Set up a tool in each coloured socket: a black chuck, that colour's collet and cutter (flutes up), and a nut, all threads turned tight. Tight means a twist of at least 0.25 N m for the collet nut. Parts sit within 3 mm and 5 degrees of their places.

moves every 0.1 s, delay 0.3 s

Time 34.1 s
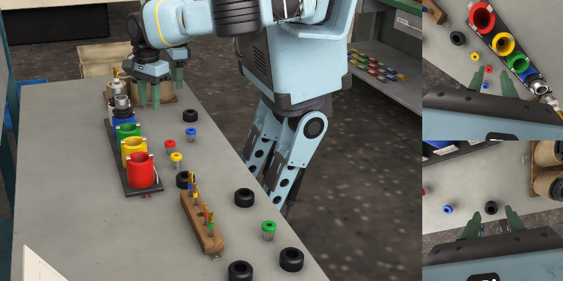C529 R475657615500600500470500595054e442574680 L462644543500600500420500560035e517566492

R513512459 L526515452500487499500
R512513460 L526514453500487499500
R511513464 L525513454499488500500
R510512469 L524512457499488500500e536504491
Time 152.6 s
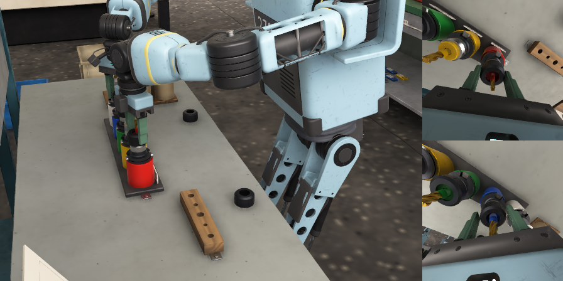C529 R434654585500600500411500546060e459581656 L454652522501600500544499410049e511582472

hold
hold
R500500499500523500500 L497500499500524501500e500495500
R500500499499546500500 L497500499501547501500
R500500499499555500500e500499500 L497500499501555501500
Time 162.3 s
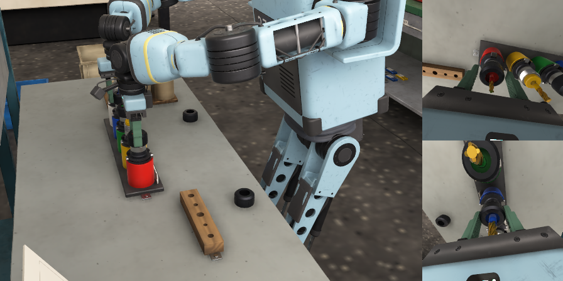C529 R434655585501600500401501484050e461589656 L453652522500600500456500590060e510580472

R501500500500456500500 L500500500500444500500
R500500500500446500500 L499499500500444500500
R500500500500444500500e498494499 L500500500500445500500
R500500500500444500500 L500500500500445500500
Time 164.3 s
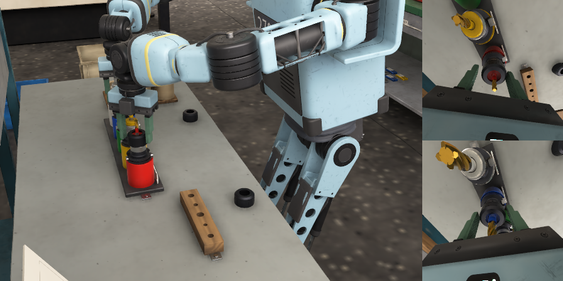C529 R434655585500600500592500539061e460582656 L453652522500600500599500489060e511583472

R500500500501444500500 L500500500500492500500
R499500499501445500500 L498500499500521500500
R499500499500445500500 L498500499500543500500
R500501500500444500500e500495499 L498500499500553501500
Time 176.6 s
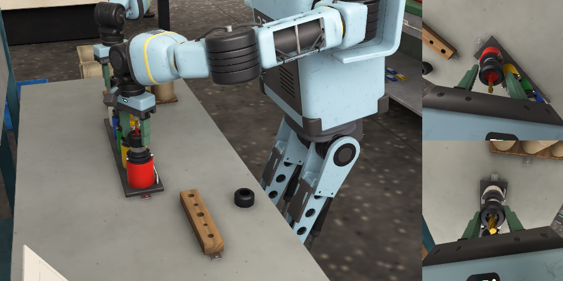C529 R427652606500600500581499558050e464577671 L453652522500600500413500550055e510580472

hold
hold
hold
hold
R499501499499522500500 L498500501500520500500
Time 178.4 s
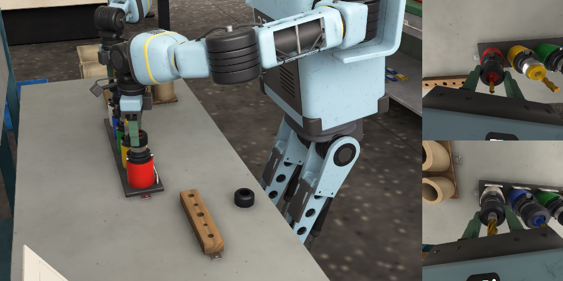C529 R427654606500600500558500419049e464580671 L453652522500600500500500600049e510580472

R499501499499553500500
R499501499499553501500 L499499499
R500501499499554501500 L499493499
R500501499499554500500 L499484499
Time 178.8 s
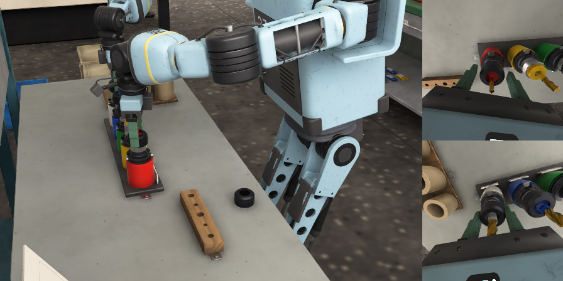C529 R427654606500600501510501401049e464579671 L453652522500600500500500600072e510580472

R500501499499554500500e500500500 L500471500
R500501499499554500500 L502463500
R500501499499553501500 L506467498500498500500e504479493
R500501499499553501500 L513479496500495500500
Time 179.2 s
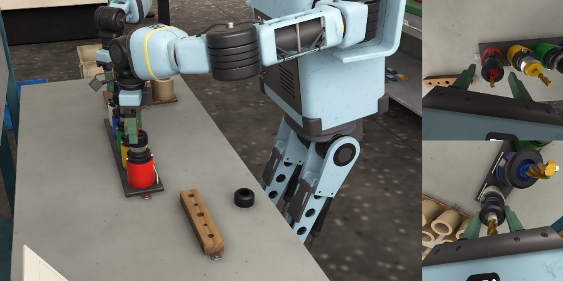C529 R427654606500600501436501423049e464580671 L453646522500600500500500600072e511577471

R500501499499554501500 L526495492501490500500
R499502498499551501511e501501501 L539508489501487500500
R499502498499532501500 L547517486500485499500
R499502499499508501500 L548521485500483499500
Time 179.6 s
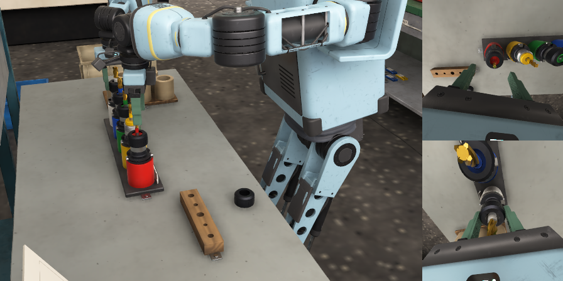C529 R427654606501600501400501491049e464581671 L459636520499600500492500600072e515570466

R500500500500479500500 L548523486500483499500
R500499500500456500500 L549523487500483499500
R500499499500446500500 L549523487500483500500
R500500500500445500500e500496500 L549524486500483500500
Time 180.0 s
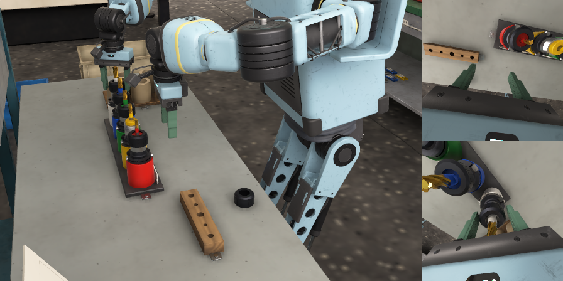C529 R427655606500600500400500505060e464581671 L480644514500600500469500595072e527574453

R500500500500444500500 L547524486500483500500
R500500500500444501500 L546526487500483499500
R500501500501444500500 L544528488500484499500
R500500500501444500500 L539528489500485500500e530512489
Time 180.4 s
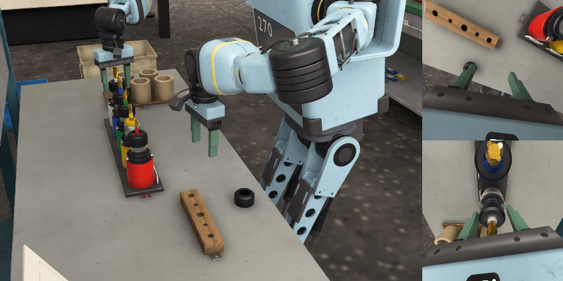C529 R427654606500600500428500431060e464580671 L500654507499600500446500584072e542579444

R500500500500445500500 L530527491500487500500
R500501501500445500500e500496500 L520525494500490499500
R500500500500444500500 L510518496500494500500
R500500500500444500500 L504512498500496500500
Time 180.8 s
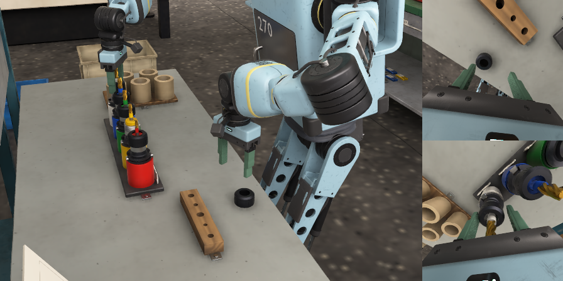C529 R427654606500600500503500400060e464581671 L517666503500600500428500570072e554585439

R500501500501444500500 L502507500
R499500500500444501500
R500500500500444500500
R500500500501448500500e499496499
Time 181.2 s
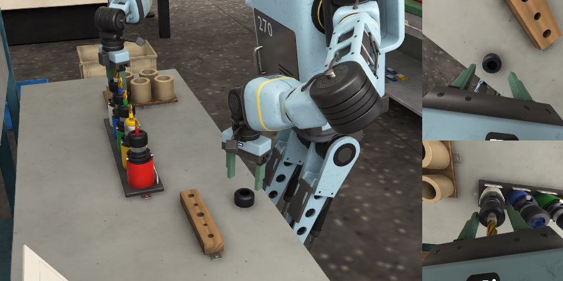C529 R427654606500600500576500435060e464580671 L520672502500600500423500564072e557588439

R500500500500468500500
R500500500500489500500
hold
R500500500500500500500
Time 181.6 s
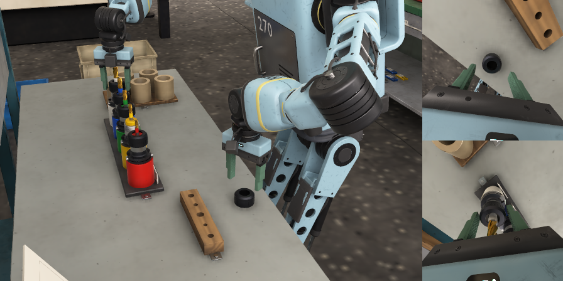C529 R427654606500600500600500499060e464579671 L520672502500600500424500565072e557588439

hold
R500500500500496500500
R500500500500477500500 L500505499500498500500
R500500500500456500500 L500511499500495500500
R500500500501447500500 L501519499500494500500
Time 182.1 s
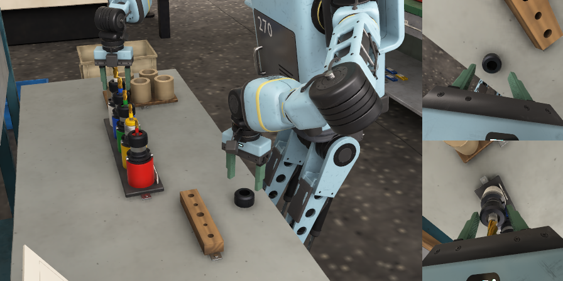C529 R427654606500600500600500501060e464579671 L520672502500600500424500565072e557588439

R500500500501445500500 L500525499500494500500
R500500499500444500500e499497499 L501522499
R500500500500444500500 L500515499500499500468
R500500500501444500500 L500508500
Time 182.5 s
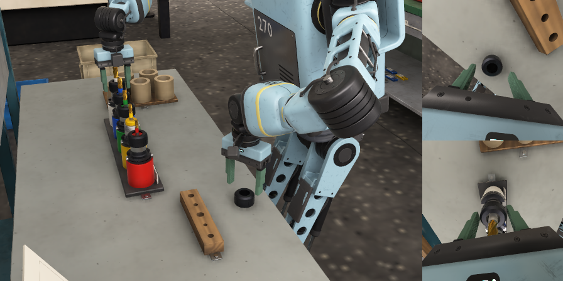C529 R427654606500600500580500560060e464579671 L520678502500600500419500559072e556592440

R500500500501448500500
R500500500500468500500
R500500500500488500500
hold
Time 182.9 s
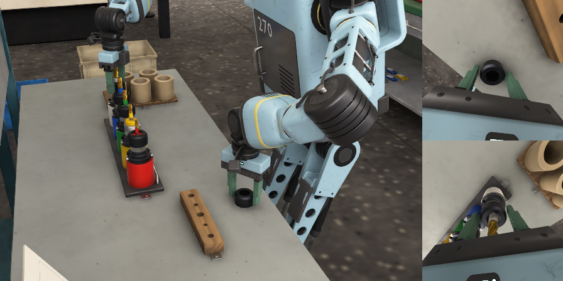C529 R427654606500600500509500600060e464578671 L520684501500600500418500557050e555594441

R500500500
R500500500500497500500 L500499500
R500500500500477500500 L499493500500499500500
R500500500500456500500e500496499 L498484501500498500500
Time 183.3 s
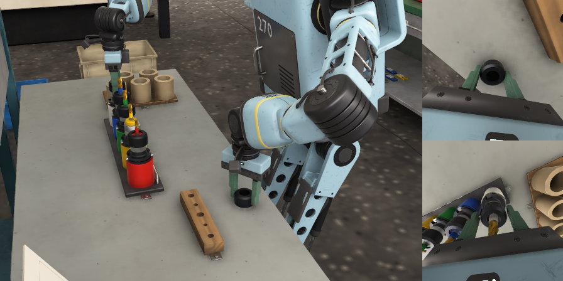C529 R427654606500600500490500599060e464578671 L520684501500600500418500558050e555594441

R500500501501447500500 L491471505500494500500
R500500500501449500480 L483462510500489500500
R500501500500467500500 L474461516500486500500e475486506
R499500500500492500500 L466464519500486500500
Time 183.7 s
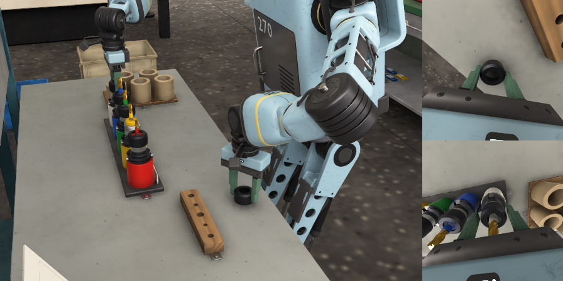C529 R427654606500600500449500586060e464577671 L520679502500600500417500555050e555591440

R500500499500521500500 L461468521500486500500
R500500500499544500500 L460471522500486500500
R500500499499554500500 L459473522500486500500
R500500499499556500500e500498500 L458475523500486500500
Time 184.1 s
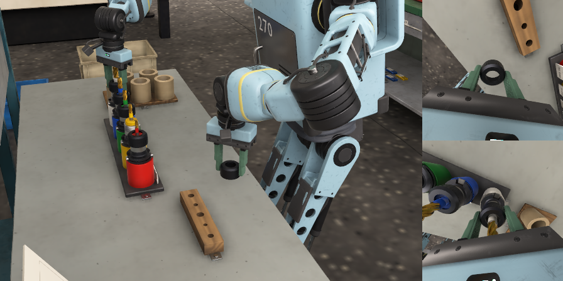C529 R427654606500600500424500565050e464578671 L507663509500600500407500537050e543586445

R500500499499556500500 L457475523500485500500
R500500499499556500500 L457475523500485501500
R500500499499556500500 L458476523500486501500
R500500498499556500500 L458476523500486500500
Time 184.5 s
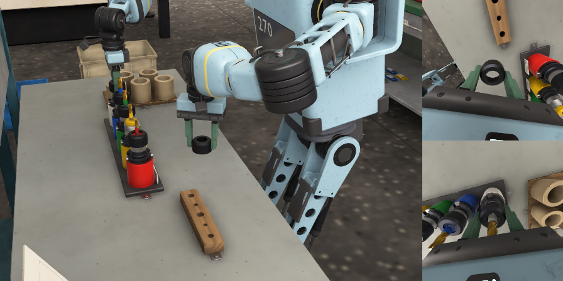C529 R427654606500600501492499600049e464578671 L490652519501600500401501517050e527583454

R500500498499556501500 L457475523500486500500
R500500498499556501500e500499501 L457476523500486501500
R500500498499556501500 L460479521500487501500
R500500497499555501500 L464482519501488500500
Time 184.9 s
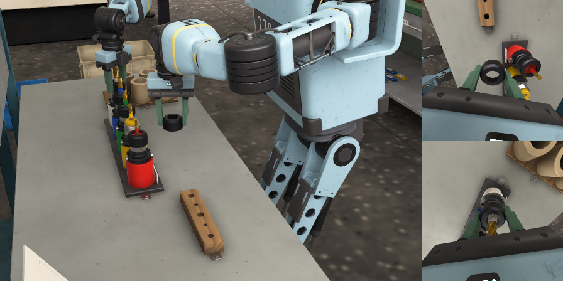C529 R427654606500600501569499573049e464579671 L471641529501600500400501494050e514579467

R499500497499555501500 L470486516500490500500
R499500497499556501500e501500501 L475490513500492501500
R499500497499556502500 L481496509500494501500
R499500498499556502500 L485499507500496501500
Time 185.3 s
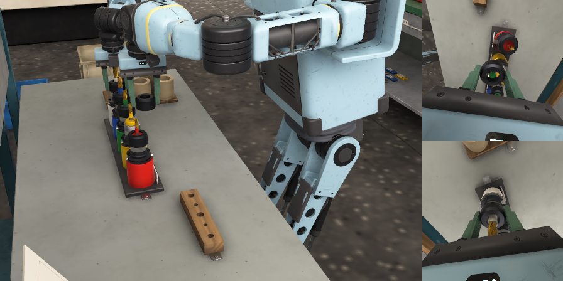C529 R427654606501600501600499498049e464579671 L454632538501600500403501475050e505575481

R499500498499556501500 L491503504500497500500
R498500498499556501500e500499500 L494503502500498500500
R498500498500556501500 L497502501
R498500498500556501500 L499501500
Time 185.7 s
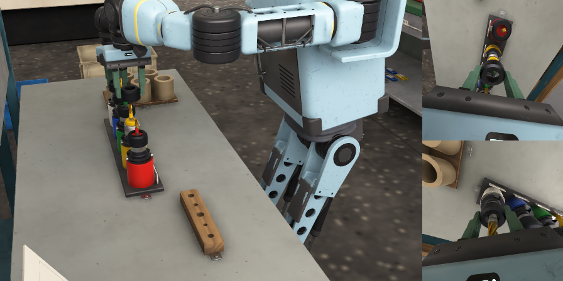C529 R427655606501600500566500425049e464580671 L447631543500600500405500468050e502575488

R498500498499556501500
R498500499499552501500
R498500499500532501500
R498500499500512501500
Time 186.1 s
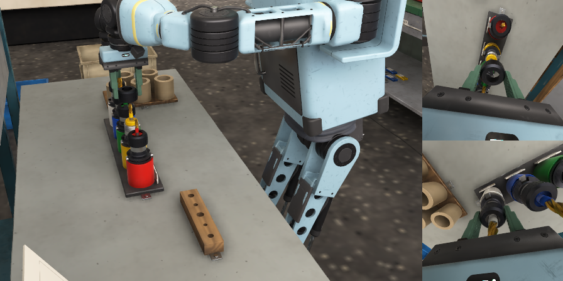C529 R427655606501600500488500401049e464580671 L446632543500600500406500466050e501575488

hold
hold
R498500499500523501500e499497500 L501507501
R498500499500546501500 L503516502
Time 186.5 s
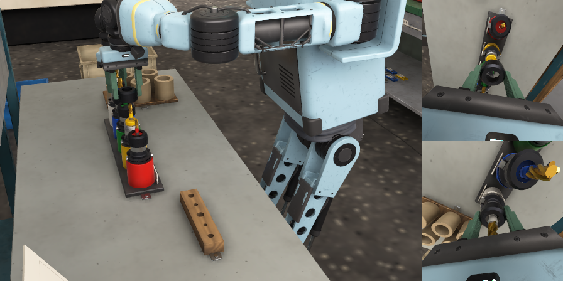C529 R427655606501600500451500413049e464581671 L446632543500600500406500466050e501575488

R498500499500554501500 L502528501e501512500
R498500499499555501500 L500534500e501514502
R499500500499556501500 L500533500
R499500500499552501511 L500526500
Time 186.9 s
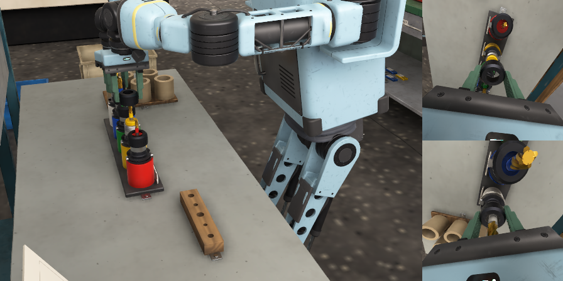C529 R427655606500600500419501442049e464581671 L447637544500600500406500466050e501579488

R499500500499533501500 L500517500
L500512500
R500501500500502500500
hold
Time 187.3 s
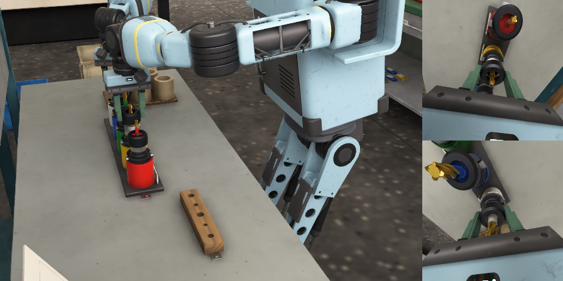C529 R427655606500600500401500515059e464582671 L447650543500600500406500466050e502584489

hold
hold
L499501500
hold
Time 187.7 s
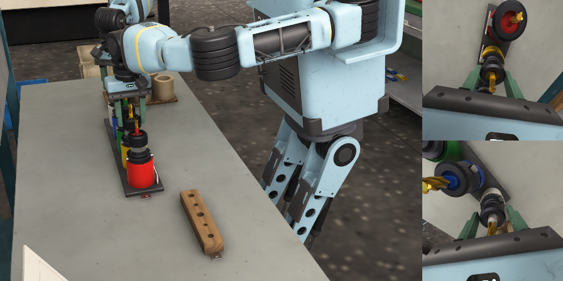C529 R427655606500600500402500519060e464582671 L447652543500600500406500466050e502585489

hold
R500500500500477500500 L499501499500520500500
R500500500500454500500e500496500 L499501499500540500500
R499500500500445500500 L499501499500548500500
R499499500501444500500 L499501498500550500500
R500500500501444500500 L498501498500550500500
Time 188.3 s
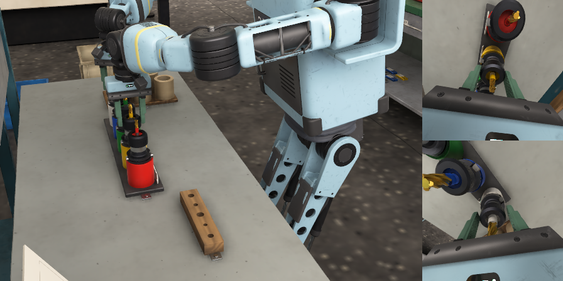C529 R427655606500600500400500496060e464581671 L447652543500600500401500486050e502585489

R499500500500444500500 L498501498500549500500
R499500500500444500500e499496500 L497501498500549500500
R499500500500445501500 L497501498500550500500
R499500499500444501500 L497501498500550501500
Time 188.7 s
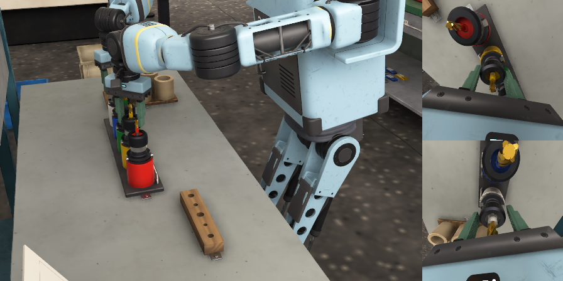C529 R427655606500600500436500423060e464581671 L447652543500600500417500555050e502584489

R499500499501444500500 L496501498500550501500
R499500499501444500500 L496501498500549501500
R499500500500444500500e500497499 L496501498500549501500
R499501500500445500500 L496501499500550501500
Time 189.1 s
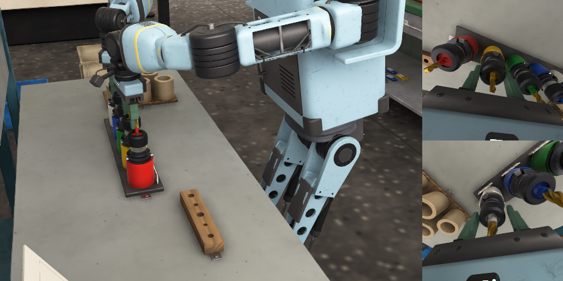C529 R427655606500600500514500401060e464580671 L447652543501600500475500597050e501584490

R499500500500445500500 L495502499500546501511
R500502500501444500500 L496502499500529502500
R499500500501444500500 L498501500499507501500
R500500500501444500500e499496499 L500500500499479500500
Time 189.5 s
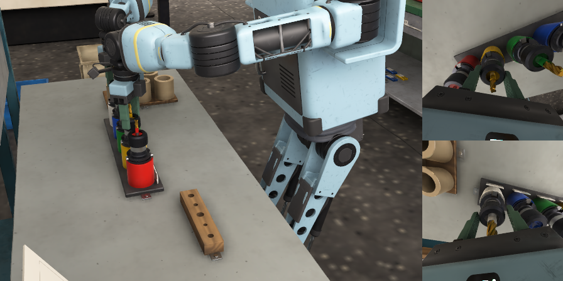C529 R427654606500600500582500443060e464579671 L447652543501600501546499589050e501583490

R500500500500444500500 L501500501500457500500
R501500500500444500500 L502500500500447500500
R500500500500445500500 L501499500500445500500
R500500500501445500500 L501500501500445500500
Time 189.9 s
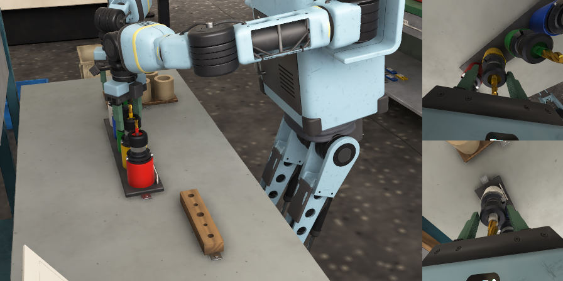C529 R427655606500600500597500523060e464579671 L445652543500600500540500591061e501584490

R500500500501444500500 L501501501500445500500
R500500500501444500500e499496499 L500500501500445500500
R500500500500444500500 L500500500500445500500
R500500500500444500500 L500500500500445500500
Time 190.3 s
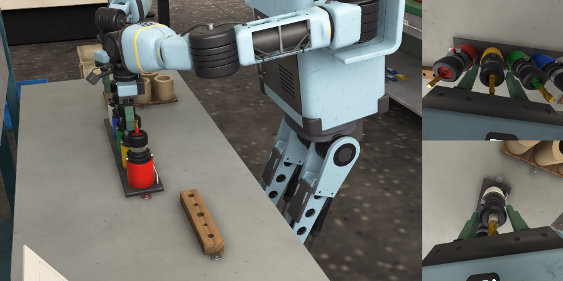C529 R427655606500600500549500587060e464579671 L446652543500600500461500592061e501584490

R500500500501445500500 L500500500500444500500e500498500
R500500500501445500500 L500500500500444500500
R500500500500448500480 L500500500500445500500
R500500500500467500500 L500500500500445500500
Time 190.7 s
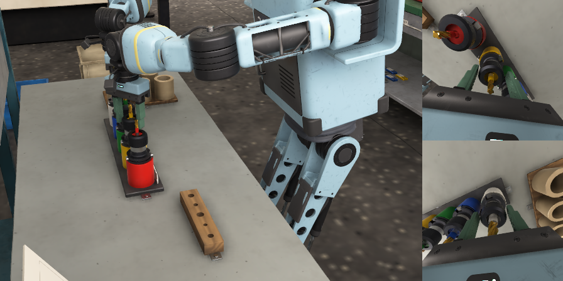C529 R427655606500600500468500595060e464578671 L446652543500600500406500534061e501585490

R500500500500492500500 L500500500500445500500
R500500499500521500500e499497498 L500500500500445500500
R500500499500544500500 L500500500500445500500
R500500499500554500500 L500500500500445500500
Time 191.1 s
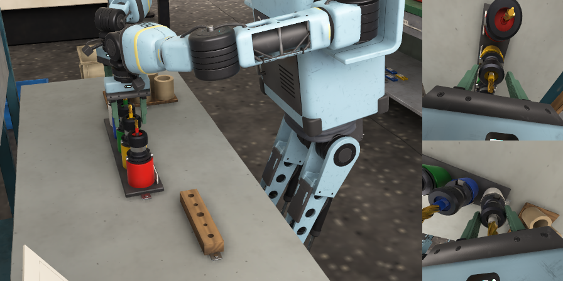C529 R427655606500600500420500560050e464578671 L446652543500600500411500453061e502585490

R500500499500556500500 L500500500500445500500
R500500499499556500500 L500500499500445500500
R500500499499556500500e500499500 L500500499500445500500
R500500499499556500500 L500501500500445500500
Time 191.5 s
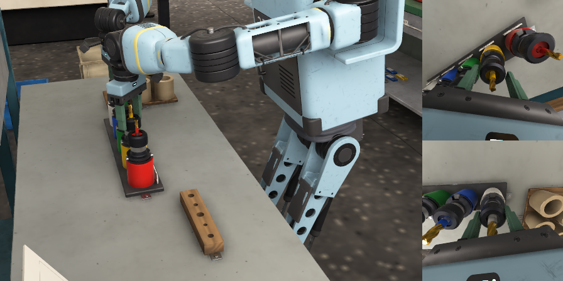C529 R427655606500600500471500596049e464578671 L446652544500600500474500403061e502586490

R500500498499556500500 L500500500500445500500
R500500498499556500500 L500500500500445500500
R500500498499556501500 L500500499500445500500
R500500498499556501500e500499501 L500501499500444500500
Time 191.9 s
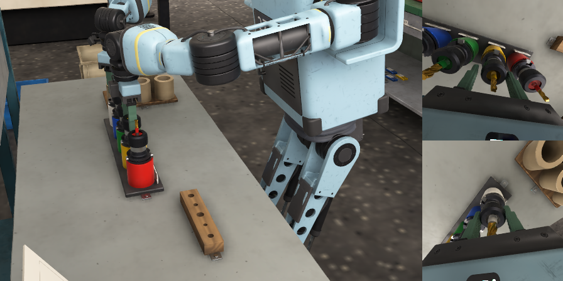C529 R427655606500600501552499586049e464578671 L446652544500600500553500415061e502588490

R500500498499556501500 L500500499500444500500
R499500497499556501500 L500500500500445500500
R499500497499556501500 L500500500500449500480
R499500497499556501500 L500500500500468500500
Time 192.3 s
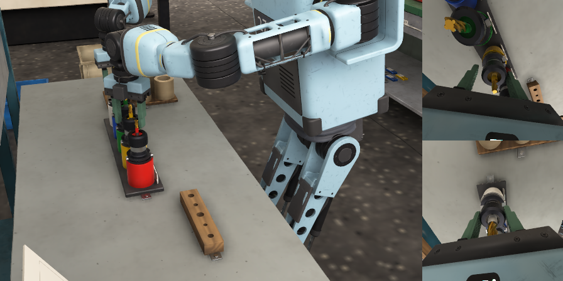C529 R427655606501600501598499519049e464579671 L446652543500600500598500482061e502590490

R499500498499556501500e501499501 L499500499500492500500
R499500498499556501500 L498500499500521500500
R498500498500556501500 L498500499500544500500
R498500498500556501500 L498500499500554500500
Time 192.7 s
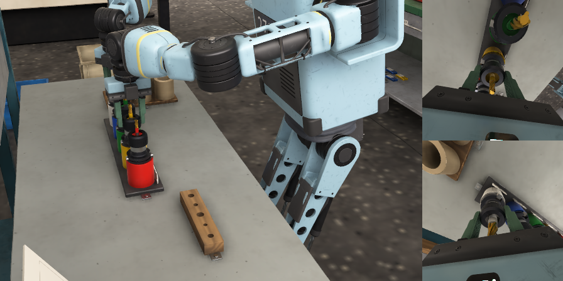C529 R427655606501600501580499440049e464580671 L447652544500600500592500540050e502591490

R498500498500556501500 L497500499500556500500
R498500498500556501500e500499500 L497500499500556501500
R498500499500556501500 L497500499500557501500
R498500499500556501500 L497500499500557501500
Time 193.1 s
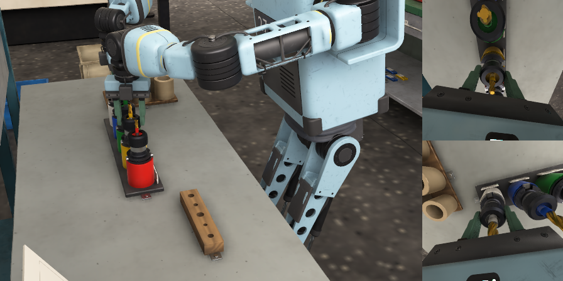C529 R427655606501600500510500400049e464581671 L447652544501600500598499479050e502589490

R498500499500556501500 L496500499500556501500
R498500499500556501500 L496500499501556501500
R498500499499556500500e500500500 L497501499501557501500
R499500499499556500500 L497501500501557501500
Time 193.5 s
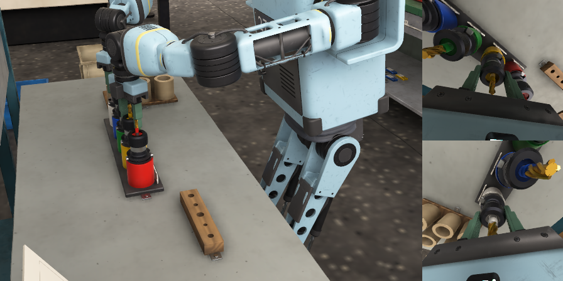C529 R427655606500600500433500426049e464581671 L447652544501600500551499414050e502588490

R499500499499552501511 L497501500500556501500
R499500500500533501500 L497501500500556501500
R499500501500512500500 L497501500501553502500
L497501500501534501500
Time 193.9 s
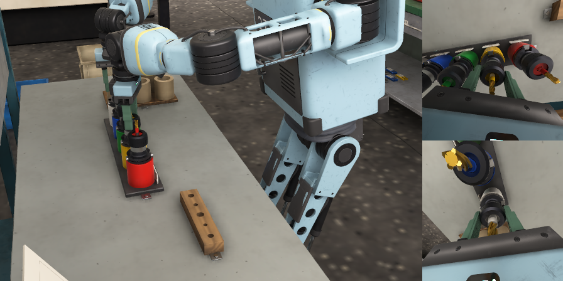C529 R427655606500600500400500500050e464582671 L447652543501600500471500404050e502587490

L497501501500513501500
R500501500
hold
hold
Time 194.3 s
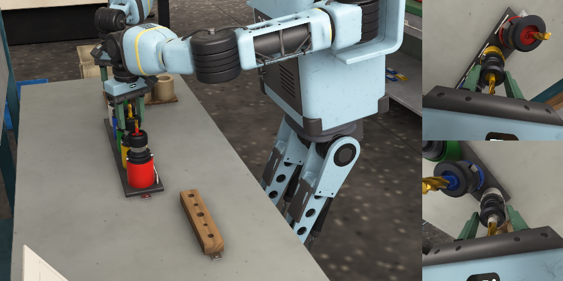C529 R427655606500600500402500519060e464582671 L447652543501600500422501437050e502586490

hold
hold
R498501501
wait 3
R500500500500477500500 L497501501500524501500
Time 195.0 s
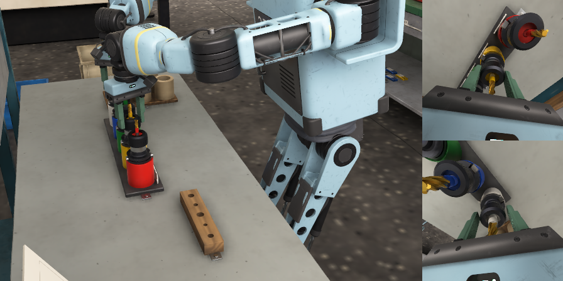C529 R427655606500600500402500519060e464582671 L447652543501600500422501437050e502586490

R500500500500454500500 L497501501500547501500
R499500500500445500500e499496500 L497501501500556501500
R499501500500444500500 L497501501500556501500
R499500500501444500500 L497500501500557501500
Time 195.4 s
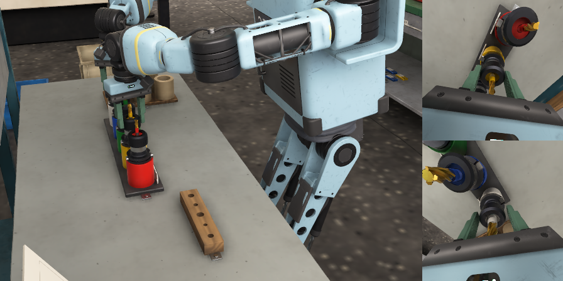C529 R427655606500600500401500486060e464582671 L447652543501600500406501466050e502586490

R499500501501444500500 L497500501501557502500
R499500500500444500500 L498500501501557501500
R500500500500445500500e500496500 L498500502500556501500
R500500501500445500500 L498500502500556501500
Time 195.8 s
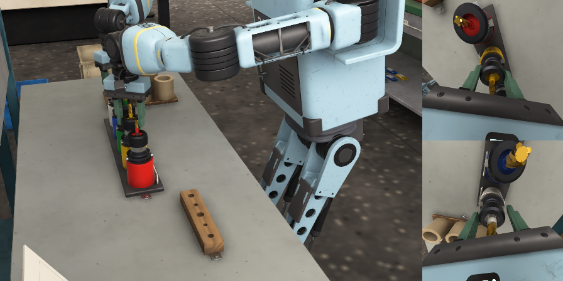C529 R427655606500600500444500417060e464581671 L447652543501600500411501546050e501585490

R499500500500444500500 L498500501500557501500
R499501500500444500500 L498500501500557501500
R500500500500444500500 L498500501501557501500
R500500500501444500500e500496499 L498500501501557500500
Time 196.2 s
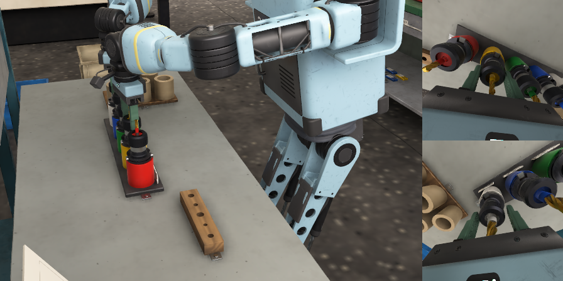C529 R427655606500600500524500403060e464580671 L446652543501600500473501596050e501584490

R500501500501444500500 L498500500501553500511
R499500500500445500500 L499500500501533501500
R500501500500445500500 L500500500500509501500
R500500500500444500500 L500500501500480500500
